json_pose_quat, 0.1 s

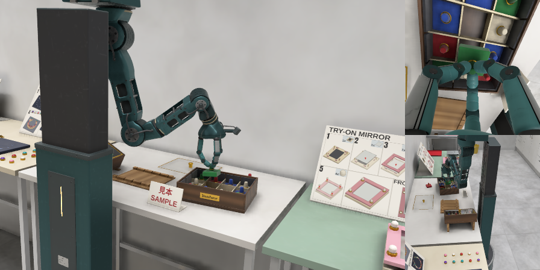R 223 -329 123, -10 -11 -99, -98 19 7, 7, tips 0 -11 151, 10 6 152, -11 6 151. Base. Camera -971 -890 538, 87 44 -23, 46 -88 6
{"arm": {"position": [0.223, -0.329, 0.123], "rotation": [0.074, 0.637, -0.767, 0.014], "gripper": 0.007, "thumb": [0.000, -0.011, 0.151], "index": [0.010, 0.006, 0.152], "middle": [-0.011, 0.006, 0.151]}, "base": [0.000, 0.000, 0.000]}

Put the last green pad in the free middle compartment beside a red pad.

{"arm": {"position": [0.221, -0.330, 0.110], "rotation": [0.078, 0.630, -0.773, 0.017], "gripper": 0.000, "thumb": [0.000, 0.002, 0.144], "index": [-0.009, -0.005, 0.139], "middle": [0.007, -0.004, 0.140]}}
